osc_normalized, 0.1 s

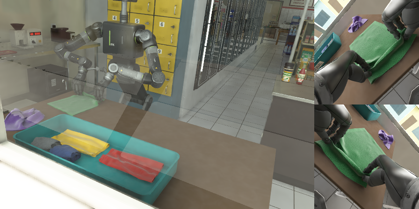R 393 -66 822, 2 1 -100, 97 25 2, 2, tips 14 34 125, 21 51 126, 8 52 126, -13 48 122, -28 49 110. L 392 94 824, 2 -1 -100, -97 24 -2, 2, tips 15 -34 124, 21 -50 126, 7 -52 127, -13 -47 121, -28 -49 110. Base. Camera 1634 1128 1463, -83 -40 -38, -46 88 9

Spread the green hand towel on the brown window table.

[-0.001, -0.002, 0.000, 0.000, 0.000, 0.000, 1.00, 0.001, -0.011, 0.010, 0.003, 0.009, 0.006, 0.000, 0.006, 0.001, 0.000, 0.000, 0.000, -0.003, 0.006, 0.000, -0.003, 0.001, 0.000, 0.000, 0.000, 0.000, 1.00, -0.001, 0.011, 0.009, 0.002, -0.013, 0.007, 0.000, 0.000, 0.000, 0.000, -0.009, 0.003, -0.001, -0.006, 0.000, 0.000, 0.000, 0.000]
